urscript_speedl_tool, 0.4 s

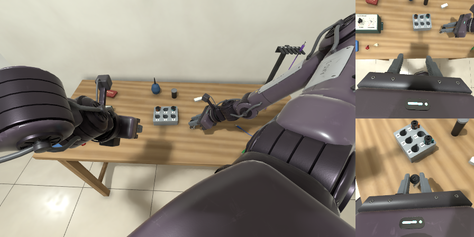R 71 611 483, -63 71 31, 45 1 89, 24. L -141 379 276, 7 83 55, 99 0 -13, 56. Camera 1452, 0 77 63, 100 0 0

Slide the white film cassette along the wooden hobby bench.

speedl(in_tool([0.087, -0.125, 0.027, -0.56, 0.01, 0.55]), a=5) # right
rq_move(255) # right
speedl(in_tool([-0.001, 0.000, -0.001, 0.00, 0.00, 0.00]), a=5) # left
rq_move(126) # left
